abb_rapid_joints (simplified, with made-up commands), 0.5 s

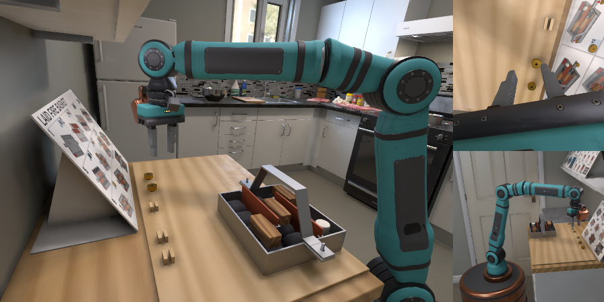R joints 16 11 82 0 87 40, 745 -201 143, 0 1 -100, 83 56 0, 41. Camera 716 420 355, -22 -92 -32, -98 20 7
MoveAbsJ [16.5,11.3,81.7,0.4,87.0,39.7], v10, fine, tool0;
g_MoveTo 40.5;

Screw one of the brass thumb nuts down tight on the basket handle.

MoveAbsJ [17.4,15.2,85.3,0.1,79.1,38.0], v200, fine, tool0;
